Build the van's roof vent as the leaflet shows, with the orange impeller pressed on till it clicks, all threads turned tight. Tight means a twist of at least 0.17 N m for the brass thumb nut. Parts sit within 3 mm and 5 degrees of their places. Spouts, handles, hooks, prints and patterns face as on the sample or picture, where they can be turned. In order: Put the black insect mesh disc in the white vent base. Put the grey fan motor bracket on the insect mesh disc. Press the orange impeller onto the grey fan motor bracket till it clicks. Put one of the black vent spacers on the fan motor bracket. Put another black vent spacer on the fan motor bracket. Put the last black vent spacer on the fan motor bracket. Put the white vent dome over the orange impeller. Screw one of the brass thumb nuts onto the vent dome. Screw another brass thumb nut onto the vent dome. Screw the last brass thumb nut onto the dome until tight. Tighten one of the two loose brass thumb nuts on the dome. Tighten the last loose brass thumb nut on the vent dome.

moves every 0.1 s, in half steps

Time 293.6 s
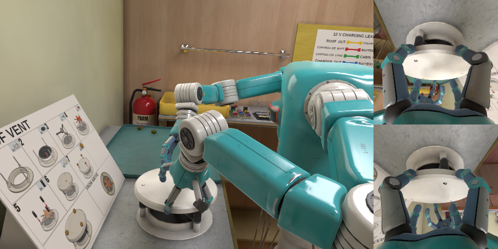C517 R502584433494585447562462431097t500444623i556500623m500555624r444500623e541546523 L504583396488586549447536423098t500556623i557500623m500444623r445500623e559548316

R506498492t500504501 L501498504t500501501i494500501
R506502492t500503501i503500500 L501502504
R505504493m500502500 L501504504t500501500i494500501
R503504494t500505501i502500500 L501504504i495500501
R503504497t500505501 L501504501
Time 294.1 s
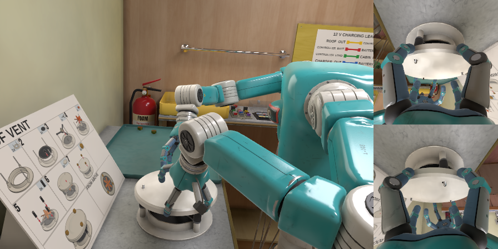C517 R502585432494585447562462432106t500441623i559500623m500560623r440500623e542547522 L504584396488586549447536424104t500558623i558500623m500441623r441500623e559548316

R503502500t500505501 L500502497t500501500i495500501
R503500506 L502502493
R502500509t500503501e502514509 L502500490i496500501
R502500509 L502498490
L500498494i500500501
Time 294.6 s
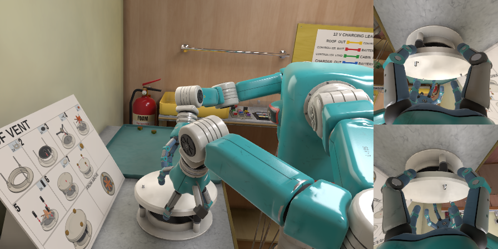C517 R502586433494584446562461432102t500444624i559500623m500560623r440500623e542549524 L504585395488586550447537424105t500559623i555500624m500441623r441500623e561549316

R500496503t500497499 L500498497i504500500
Rt500496499 Li505500499
hold
Rt500503499i496500500m500495500r505500500 L501496499t500495500i499500499m500504500r504500500
R501490504t500512500i488500500m500487500r513500500 L502490496t500487500i490500500m500512500r512500500
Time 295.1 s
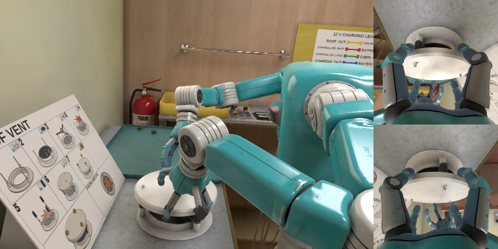C517 R502586434494584446562461432104t500442623i559500623m500559623r441500623e542549524 L504585394487586550447537424104t500558624i558500624m500441623r441500623e561549316

R502480509i488500500r513500500 L502482493i489500500
R504464516t500508500i488500500m500488500r513500500 L500464492499500501500i489500500m500512500r511500500
R505450523501498501500t500504500i488500500m500488500r513500500 L497446494497504503500t500496500i489500500m500512500r512500500
R511450541507494510500t500503500i488500500m500488500r512500500 L491432508492518512500t500497500i489500500m500512500r512500500
R519460556515486519500t500505500i488500500m500488500r512500500 L484428523488532525500t500495500i488500500m500512500r512500500
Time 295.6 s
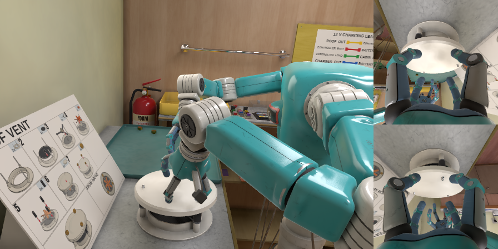C517 R503576440493585448565464433073t500454623i541500623m500541623r461500623e541545530 L503574394487586548441532426073t500545624i542500624m500459623r459500623e558543315

R524478567526476534500t500507500i488500500m500488500r512500500 L473434541480552540500t500494500i488500500m500512500r512500500
R527494570534468545500t500512500i488500500m500488500r511500500 L467448552474566549500t500488500i487500500m500512500r512500500
R524502565536466545500t500512500i495500500m500495500r505500500 L465464554473568547500t500488500i494500500m500506500r506500500e422458534
R522504556537466540500t500512500i495500500m500495500r504500500 L467474550473562541500t500487500i494500500m500505500r506500500e421512541
R523508558538462538500t500502499i495500499m500496499r504500499 L464482552473562541500t500493498i489500497m500511497r511500497e417536549
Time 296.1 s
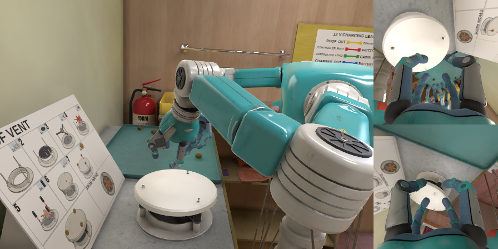C517 R509575458472591469586509450045t500469623i528500623m500528623r473500623e541535543 L494562405477589539406490467045t500531624i528500624m500472623r472500623e539533323

R528514575541450538500t500505498i487500497m500487497r512500497 L459490562469568543500t500497500i497500500m500502500r502500500e411532563
R532516593544436536500t500502500i499500500m500499500r500500501 L458494566467566541500t500493498i491500497m500508497r508500497
R537524605546426529500t500507499i494500498m500494498r506500498 L462500559472552531500t500483493i480500490m500519490r519500490
R537530608547422522500t500499501i505500501m500505501r496500501 L473504541481534520500t500499501i503500501m500497501r497500501
R538534609547418516500t500501501 L488502522491516511500t500505502
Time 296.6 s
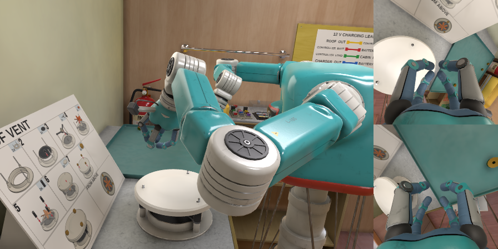C517 R517581483459590484589543516033t500475622i521500622m500521622r479500622e548528562 L484562420467590530411460522016t500517620i512500618m500487618r488500618e520539338

R537538608548420510500t500500501e551468578 Li513500505
R534540602545428502500i502500501m500502501e547466563
R530540592540440496500
R525538575529458493500
R519530553516476494500
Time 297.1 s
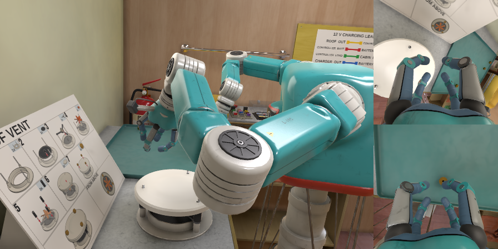C517 R526592509465593495560527576037t500475623i525500623m500525623r476500623e561521579 L483563421466589530412459524037t500525623i525500623m500475623r475500623e519540339

R510516526507490496500
hold
R500498500
L500498500
R497498500500502497500
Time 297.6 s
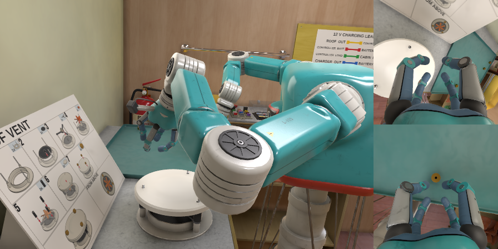C517 R527594512467594496557523579037t500475623i525500623m500525623r476500623e562522581 L483563421466589530412459523037t500525623i525500623m500475623r475500623e519540339

R492504497502502490500
R483512497504500480500
R472524496506500468500
R468534494506500462500
R473540495503500465500
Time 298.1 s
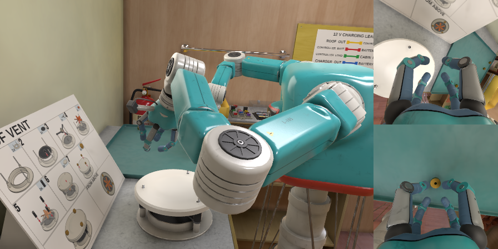C517 R521600512488599500561508579037t500475623i525500623m500525623r475500623e556523574 L483563421466589530412459523037t500525623i525500623m500475623r475500623e519540339

R483538497502500473500
R494530500503500486500
R499520499502500496500
hold
hold
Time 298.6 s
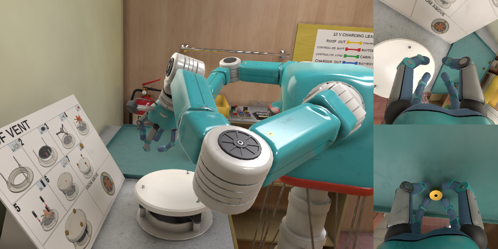C517 R519607511501600501561499579037t500475623i525500623m500525623r475500623e553529569 L483563421466589530412459523037t500525623i525500623m500475623r475500623e519540339

hold
R503494500t500505500i495500500m500495500r504500501
R503492500
Rt500505500i495500500m500495500r505500500
Rt500505500i494500500m500495500r506500500
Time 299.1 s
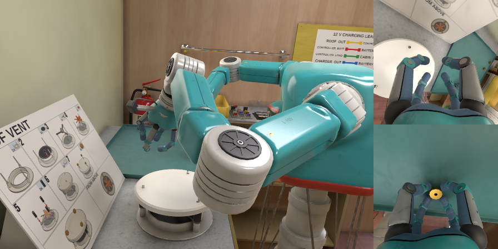C517 R519606511501600501561499579028t500479623i521500623m500521623r479500624e553528570 L483563421466589530412459523037t500525623i525500623m500475623r475500623e519540339

Rt500505500i494500500m500495500r506500500
Rt500505500i494500500m500495500r505500500
R500496500t500505500i494500500m500495500r506500500
R500490500t500503499i494500498m500495498r506500498
R499482499500496500500t500509495i486500492m500487493r514500492
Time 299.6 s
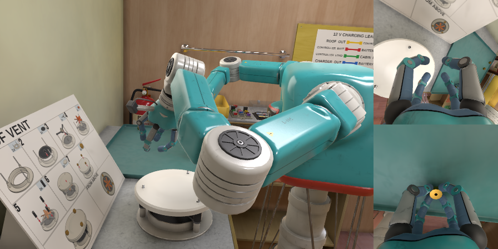C517 R519606511501600501561499579020t500484624i517500625m500517624r483500625e553528570 L483563421466589530412459523037t500525623i525500623m500475623r475500623e519540339

R496466493500482500500t500515491i478500486m500479487r522500486
R491452487500464500500t500516490i476500485m500478486r523500485
R485444484500440500500t500515491i477500486r522500486e491466484
R482444481499420499500m500479488r522500487e491470484
R478448477499408499500e488474478
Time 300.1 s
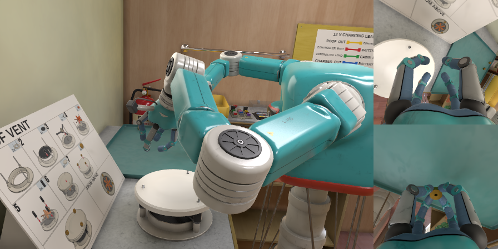C517 R516594508501600501524499597017t500485623i516500623m500516623r485500623e551521567 L483563421466589530412459523037t500525623i525500623m500475623r475500623e519540339

R478454474497402500500
R473456471499402501500
R471462469499402501500
R470464468500400500500
R470468465499400499500
